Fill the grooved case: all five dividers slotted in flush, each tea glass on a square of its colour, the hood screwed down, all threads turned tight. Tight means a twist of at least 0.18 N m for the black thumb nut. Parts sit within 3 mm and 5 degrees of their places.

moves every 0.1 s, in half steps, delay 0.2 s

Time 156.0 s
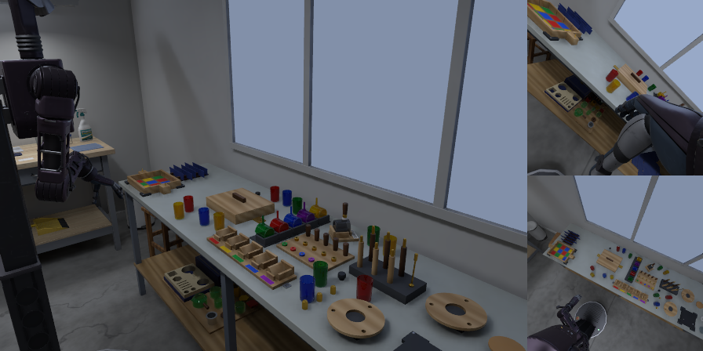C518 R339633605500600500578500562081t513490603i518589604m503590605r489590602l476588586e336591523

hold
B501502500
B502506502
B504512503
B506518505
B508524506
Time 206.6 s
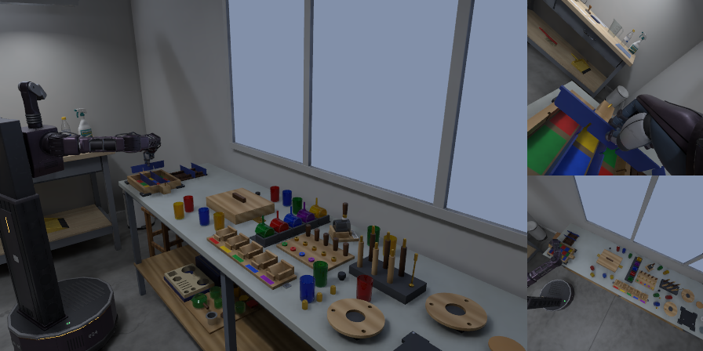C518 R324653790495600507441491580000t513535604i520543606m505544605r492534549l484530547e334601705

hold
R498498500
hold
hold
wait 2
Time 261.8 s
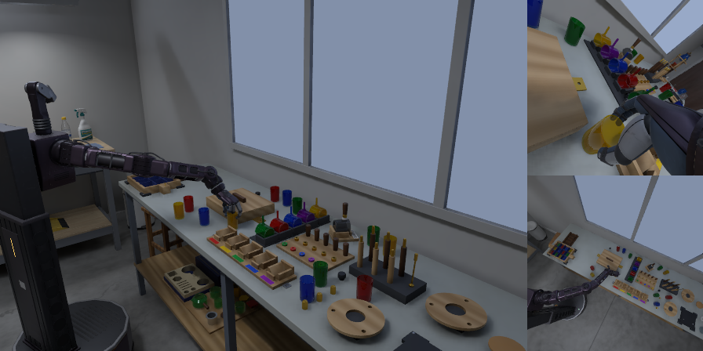C518 R461663627500600500592500460043t513511604i520567605m505566605r492534555l482533550e377602614

Rt500515498i500490499m500492499r500500498l501500498
Rt500515498m500492499r500500498
Rr500500498l500500498
Rt501513498i499493499m500494498r500500498l500500498
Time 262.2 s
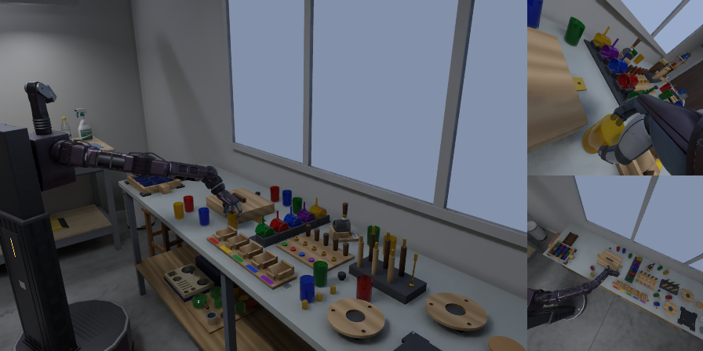C518 R461663627500600500592500460041t513513604i520567605m505566605r492534552l483533547e377602614

Rt501511499i499495500m500495499r500500498
R498488500r500500498l500501498
R498472500i499494499r500501498
R494446503
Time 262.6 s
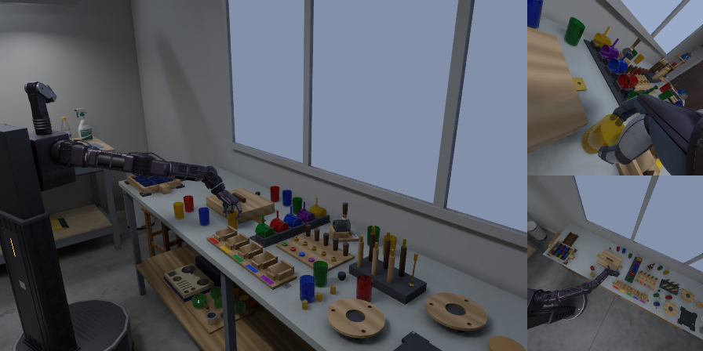C518 R461663627500600500592500460041t513512605i520567606m506565605r492534549l482533544e377601614

R487422511500498500500
R476410519500494500500t501513498r499501499l500501499
R462412534500488500500t501515497i499493499m500494498
R446428552500482500500t501517497i499492499m500493498
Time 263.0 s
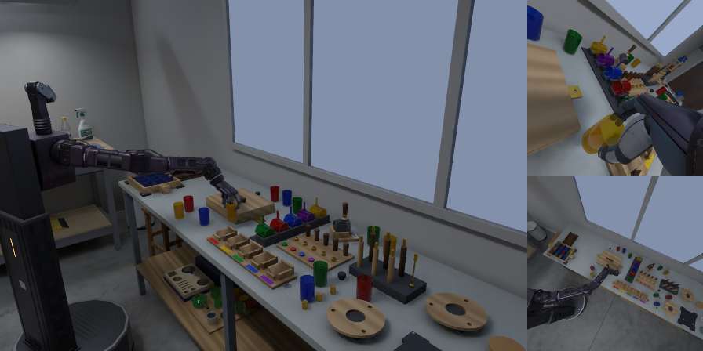C518 R459649629500600500592500462041t513512605i520566605m506565605r492535548l482534543e376596608

R430452567500476500500t501516497r500501499
R421476576502472500500
R416492581502470502500
R416498583500468502500
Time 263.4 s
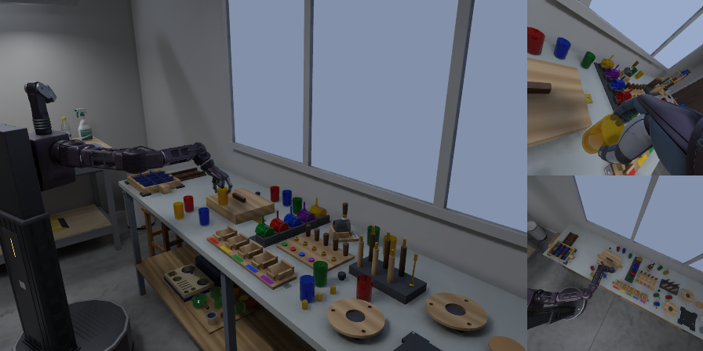C518 R447638641501600500597499477040t513513604i520567605m506565605r492536547l482535543e373593599

R414502585500468502500
R414502585500468502500
R414502585500468502500
R414502587500466502500
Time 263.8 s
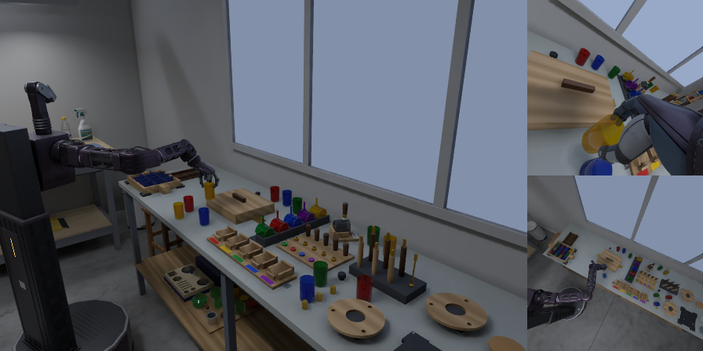C518 R430638658501600500600499498040t513513604i520567605m506565605r492536547l482535543e373593598

R414502585502466502500
R416502583502466502500
R416500583500466500500
R416500583500466500500
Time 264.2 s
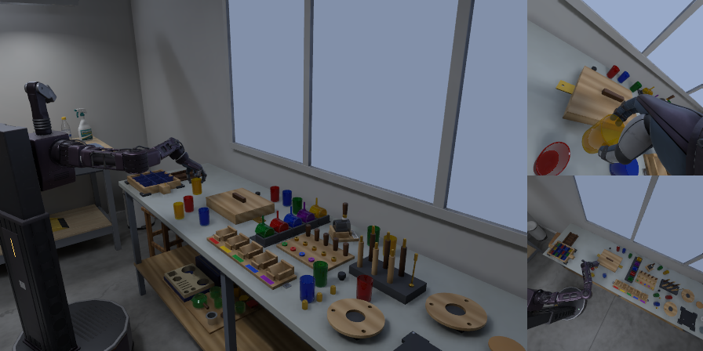C518 R413638675500600500597500522040t513513604i520567605m506565605r492536547l482535543e374594603

R414500583500464502500e515490546
R416500581500466502500e512488550
R414498583500466500500e512494556
R414500583500466500500e511494566
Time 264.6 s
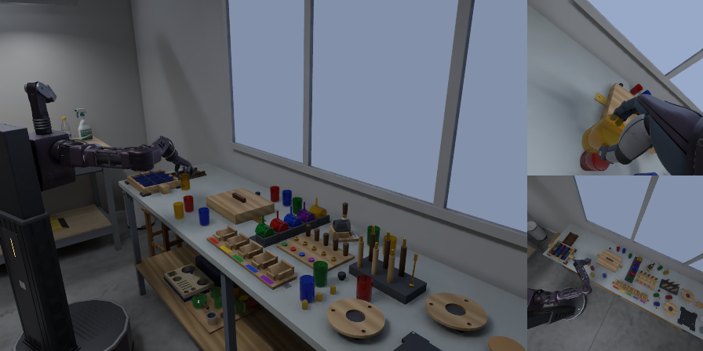C518 R396638692500600500589500545040t513513604i520567605m506565605r492536547l482535543e377593613

R414500583502464502500
R416498583502464502500
R416500581500466500500
R416498581500468500500
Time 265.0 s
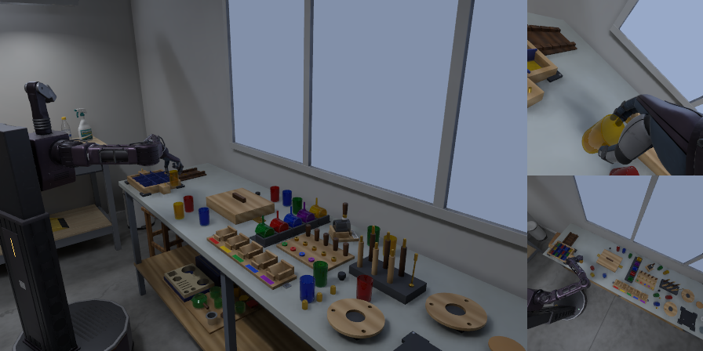C518 R379639709500600500575500566040t513513604i520567605m506565605r492536547l482535543e379593627

R416500581500468500500
R414500581502466500500
R414500581502466500500
R414498581502468500500
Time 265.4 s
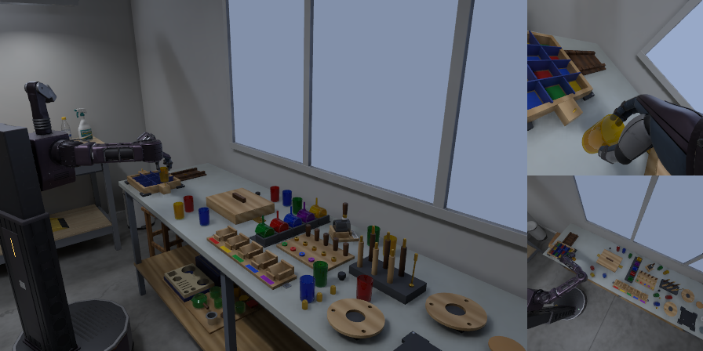C518 R362639726500600500558500582040t513513604i520567605m506565605r492536547l482535543e377594644

R416498581500468500500
R414498581500468500500
R414500581500470500500
R416500581502470500500
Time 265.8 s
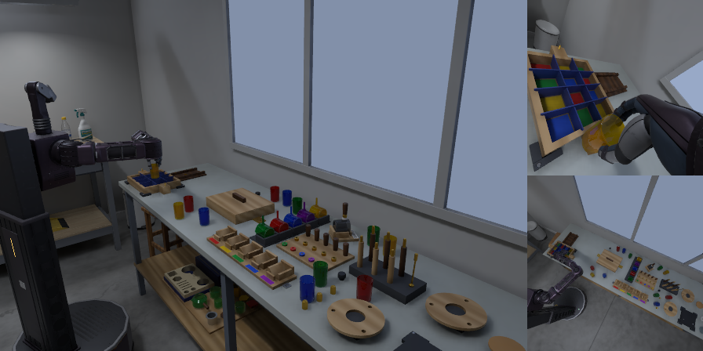C518 R345639743500600499537501593040t513513604i520567605m506565605r492536547l482535543e371595662

R419498577502472500500
R432498565502478500500
R451498545502484500500
R471498525502490500500
